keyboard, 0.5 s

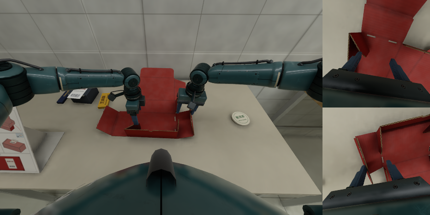R 112 458 389, -11 99 5, -99 -12 4, 58. L -114 482 385, 0 100 -2, 2 2 100, 81. Base. Head 0 48. Camera 569, 0 74 67, 100 0 0

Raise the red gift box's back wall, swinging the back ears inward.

R> a5 r35 w16 k1 q15 l5 z2 L> r1 x1
